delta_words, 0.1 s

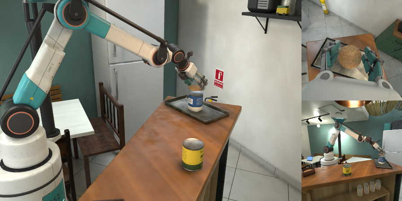R 233 445 1355, 51 71 49, 69 0 -72, 78. Camera 594, 0 37 93, 100 0 0

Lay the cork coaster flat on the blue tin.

R down 6 close 10
